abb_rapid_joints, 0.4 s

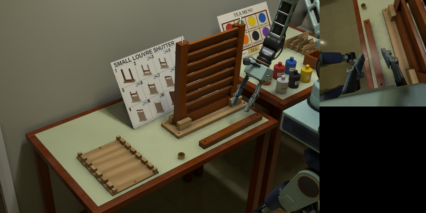R joints 19 39 3 127 53 37 23, 387 42 129, 0 53 -85, 100 2 1, 58. Torso joints 386. Base. Camera -685 1302 1169, 66 -51 -55, -61 -80 1
MoveAbsJ [18.8,39.2,2.7,126.8,53.3,36.6,22.7], vmax, fine, tool0;
g_MoveTo 58.4;
Set_torso [386.4];
Set_base [0.0,0.0,0.0];

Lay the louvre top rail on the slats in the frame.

MoveAbsJ [18.6,41.4,3.1,126.4,54.2,34.8,21.9], vmax, fine, tool0;
Set_base [0.1,0.1,0.0];
